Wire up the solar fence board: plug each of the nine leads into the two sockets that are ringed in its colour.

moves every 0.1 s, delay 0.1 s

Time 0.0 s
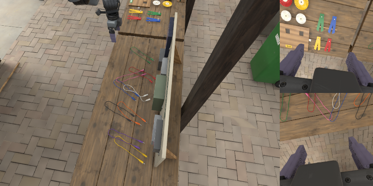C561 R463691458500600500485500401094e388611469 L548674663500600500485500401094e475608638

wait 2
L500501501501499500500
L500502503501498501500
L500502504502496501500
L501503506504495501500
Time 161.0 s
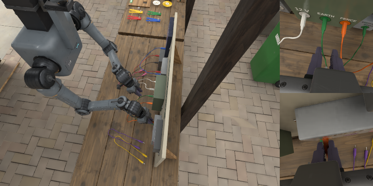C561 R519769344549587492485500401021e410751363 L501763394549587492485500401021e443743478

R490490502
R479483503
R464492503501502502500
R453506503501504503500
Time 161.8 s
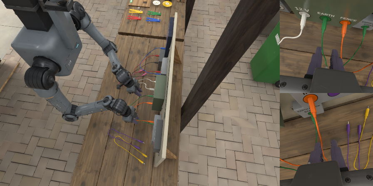C561 R488774345541591489473501404021e383755351 L502763394549587492485500401021e443743478

R453530497503510506500
R454532496503510507500
R456533495502510507500
R457531495502510507500
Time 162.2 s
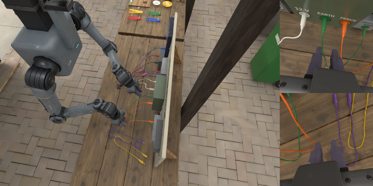C561 R467788343530594487458501409021e365753350 L501763394549587492485500401021e443743478

R463527496502509506500
R472521498502507504500
R485511499501504502500
R495503499500501501500
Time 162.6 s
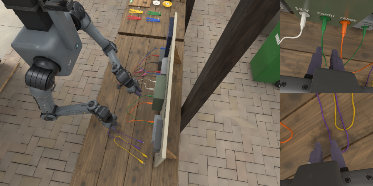C561 R455797342523596487449501414021e356752355 L501763394549587492485500401021e443743478

hold
hold
R500515499500497500494
R500530498500495500500
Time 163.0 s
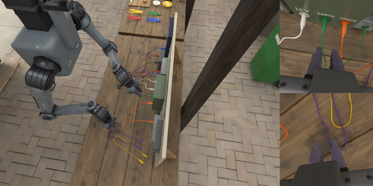C561 R455799341523597487451500413021e356752359 L501763393549587492485500401021e443743478

R499532501
R499526500499498500500e507500534
R499517498499499500500e506499522
R500509500e503499511
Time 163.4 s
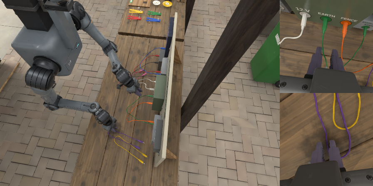C561 R454810341523597488454500411015e358752376 L501763394549587492485500401021e443743478

R500504500e501500503
hold
R500501500500500500485
hold
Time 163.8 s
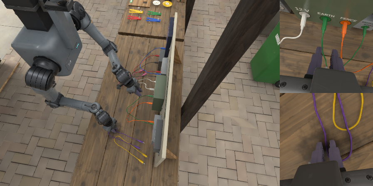C561 R454812341523597488453500411015e359752377 L501763394549587492485500401021e443743478

hold
hold
hold
hold
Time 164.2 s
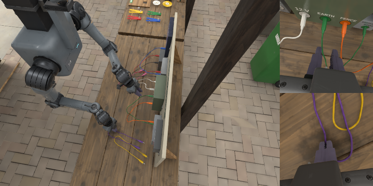C561 R454812341523597488453500411003e359752377 L501763394549587492485500401021e443743478

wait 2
R493495507
R485491516500502500500
R478493525500505500500
R473497531500506500500
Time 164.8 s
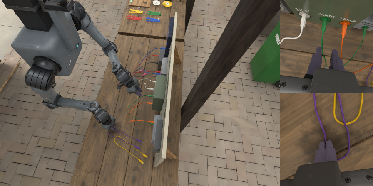C561 R450809346523597487451500413003e351750370 L502763394549587492485500401021e443743478

R471499534500507500500
R471499534501507500500
R470500534501507501500
R470501534500507501500e495498505
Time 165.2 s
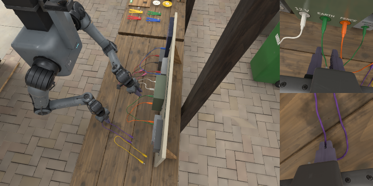C561 R437809361522596485442500418003e344747358 L501763393549587492485500401021e443743478

R471503533500507500500e484492540
R471505535500507500500e474483559
R470505534500507500500e472474561
R472504532500507500500e475472549
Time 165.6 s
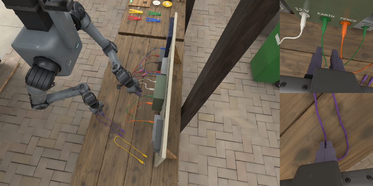C561 R424810376520597483434500425003e334740380 L501763394549587492485500401021e443743478

R475503528500506500500
R480502523500504500500e488489506
R489501512500502500500e495497497
R497501503
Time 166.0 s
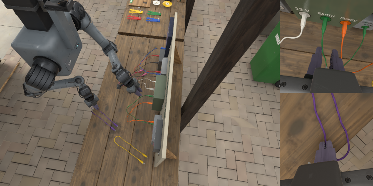C561 R413811387518597481428500430003e328734386 L501763394549587492485500401021e443743478

hold
hold
hold
hold
hold
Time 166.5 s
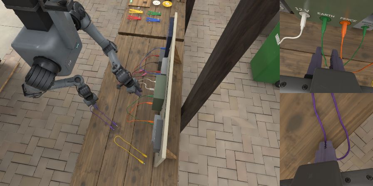C561 R413811387518597482428500430003e328734386 L501763394549587492485500401021e443743478

hold
hold
R500500500500500500518
hold
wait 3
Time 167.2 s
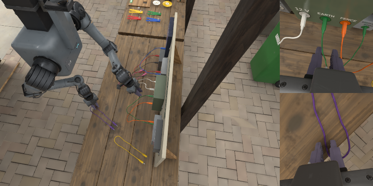C561 R413811387518597482428500430021e328734386 L501763394549587492485500401021e443743478

hold
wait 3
Re503505491
Re505509482
Re506510480
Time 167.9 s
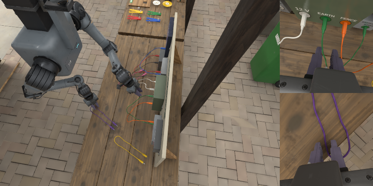C561 R413811387518597482428500431021e329736382 L501763394549587492485500401021e443743478

R503492496500499500500e503503496 L492507497500503500500
R505481490500498500500e498494517 L481516492500507500500
R507481479500493500500e497497502 L472524489500510500500
R508489465499486500500e496503470 L468528487500512500500
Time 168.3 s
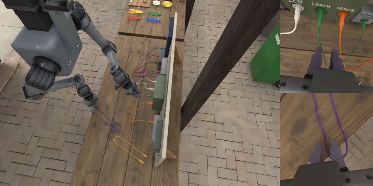C561 R415805383519597483432500427021e329736382 L494769391548587488476500403021e440745480

R510492456499483499500e493503451 L466529484500513500500
R509493456499483499500 L466530484500513500500
R507495465500485499500e488490443 L471526488500511500500
R506496474500489499500e487484450 L479519491500508500500
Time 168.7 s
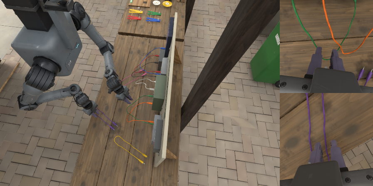C561 R419803365524596487452500412021e326735358 L480782384546587479458500409021e435748483

R506496478500491499500e485482475 L484515492500507500500
R506496481500491499500e482483507 L485515493500506500500
R504496482500492499500 L486514495500506501500e498501502
R505496482500492499500 L489511496500505501500e499500502
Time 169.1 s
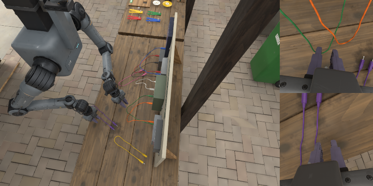C561 R422801354527596490466500406021e319729358 L472789381543587475449500414021e434749484

R506497481500491499500 L493509496500504500500e498501500
R505497480500491499500 L493509495500504500500
R509497480500493499500 L493508495500503500500
R523495478499496498500e539529512
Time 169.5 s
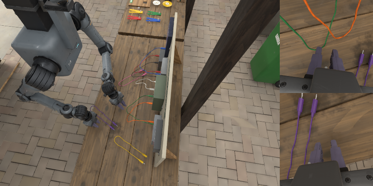C561 R426799345529595493475500403021e329735384 L469793379542587473444501417021e433749483

R538493478498501496500e531527480
R547492482497507495500e514518453 L501500499
R549494492497512494500e507511429
R549495495497513494500e514508416
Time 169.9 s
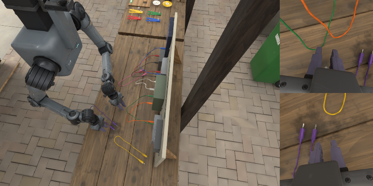C561 R444796339535593486466499406021e338744365 L470793379542587473445501417021e433749483

R550494494497514494500e530505416
R551493494497514493500e544502425
R547494495498513494500e549500440
R538496495498511495500e545499458
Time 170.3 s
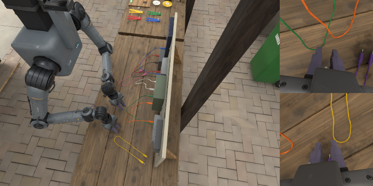C561 R468793336539588473445499416021e356746333 L470793379542587473445501417021e433749483

R528496496498508496500
R513498499
R503500500500501499500
R499501501
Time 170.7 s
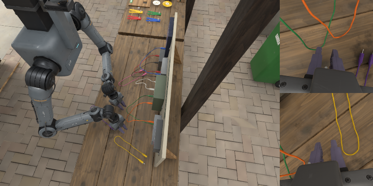C561 R473793335540586470440500420021e365745326 L470793379542587473445500417021e433749483

hold
B500499500
B501492500
B501481500
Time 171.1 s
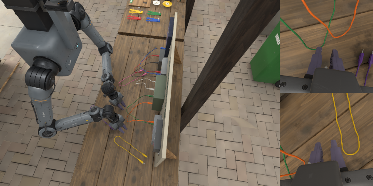C561 R473793334540587470440500420021e365745324 L470793378542587473445501417021e433749482

B502468500
B503457500
B503449500
B504442500
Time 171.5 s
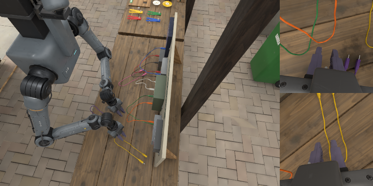C561 R472793317540586470440500420021e363745307 L468793360542587473444500417021e432749465

B504438500
B504437501
B504439501
B504442500
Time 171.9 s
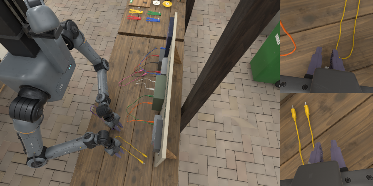C561 R470793288540586470441500420021e361745279 L466793332542587473445500417021e429749437

B503447500
B503455500
B502465500
B501477500
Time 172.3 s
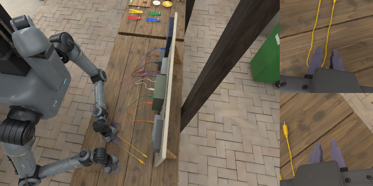C561 R468793266540586470441500420021e359745259 L464793310542587473445500417021e428749416

B500489500
hold
hold
hold
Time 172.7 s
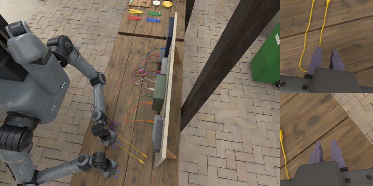C561 R468793266540586470441500420021e359745256 L464793309542587473445501417021e427749413

hold
hold
hold
R502500500 L502500500
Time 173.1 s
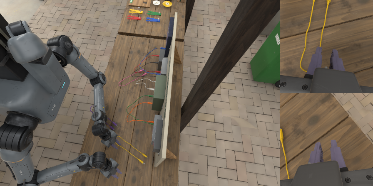C561 R468793266540586470441500420021e359745256 L464793309542587473445501417021e427749414

R512501496500499500500 L514501497
R524502492 L527503493
R533502490500498500500 L538503491499501499500
R536502489500498500500 L543503490
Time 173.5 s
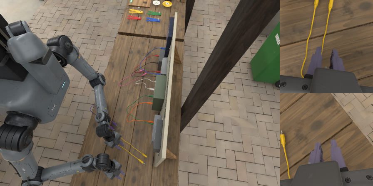C561 R477794262541586471442500418021e365749262 L474794306542586472444500417021e427749409

R530502491500498500500 L544504490499501499500
R522501493 L544504489
R511501497 L544504489499500499500
L542503490499500499500
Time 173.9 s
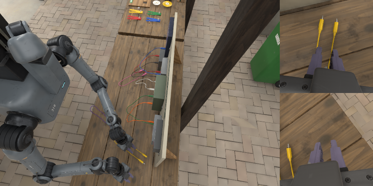C561 R487794260541587472444500417021e374751267 L496796301543586471444500417021e432745400

L534503492499501499500
L524502494
R500500500 L513501498
L504500500
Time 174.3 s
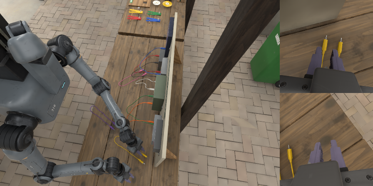C561 R487794260541586471444500417021e374751266 L505797299543585470443500418021e437741394

hold
hold
hold
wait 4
L506513496
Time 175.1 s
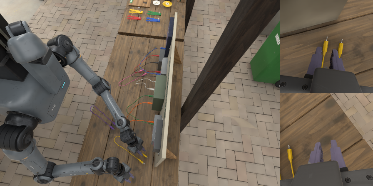C561 R487794260541586472444500417021e374751266 L505797299543585470443500418021e437741394

L511526493
R500500499 L509527494500501499500
L505523497
L502517500500500500500
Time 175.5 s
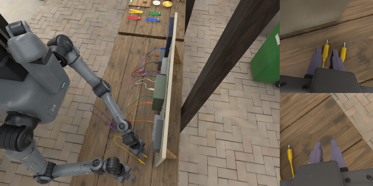C561 R487794259541586471444500417021e374751266 L509808297544585470442500418021e438737387

L500510499
L501504499
hold
hold
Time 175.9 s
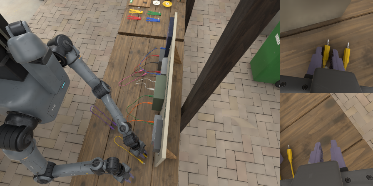C561 R487794260541586471444500417021e374751266 L509811297543585470442500418021e438736386

L499500500500500500479
hold
L500500500
hold
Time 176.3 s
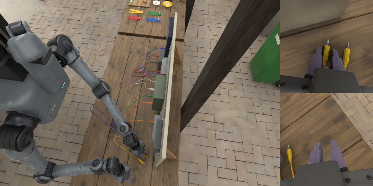C561 R487794260541586472444500417021e374751266 L509811297543585470442500418021e438736386

hold
hold
hold
hold
L496487503e501504512
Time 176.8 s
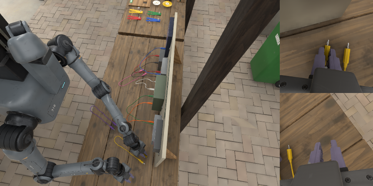C561 R487794260541586472444500417021e374751266 L509810297543585470442500418011e438736386

L490475507e499511523
L481477520
R500500503 L472485531
R504501513 L467489538
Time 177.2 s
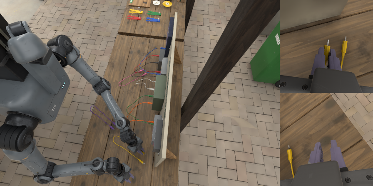C561 R487794261541587472444500417021e374751266 L499800307544585469442500418011e435744400

R510502526 L467491539
R515503535 L468491539
R517503540500501500500 L468491539
R517503542 L468492539
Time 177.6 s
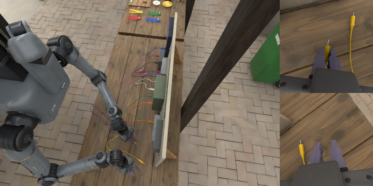C561 R493796276541586471443500418021e384750263 L485796324544585469442500418011e425750421

R516503541 L469492538
R513503534501501500500 L473493532
R509502525 L480495524
R505500512 L490497512
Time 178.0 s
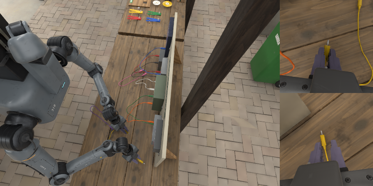C561 R498797290541587471442500419021e395748265 L474793337544585469442500418011e417750436

R502500503
L500501499
R500500500
hold
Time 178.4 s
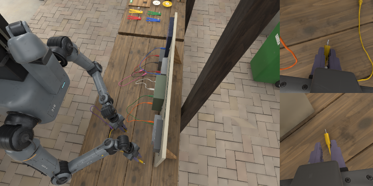C561 R499797290541587471442500419021e396748266 L474793336543585469442500418011e417750437

R502506498500499500500
R508518492500497500500
R510526490500496500500
R507526494
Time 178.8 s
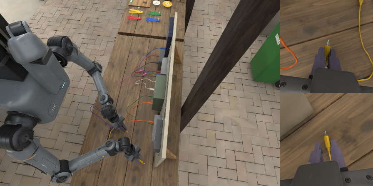C561 R502804288542587473445500416021e395750269 L474793336544585470442500418011e417750437

R503521498500499499500
R502514499
R500508499
hold
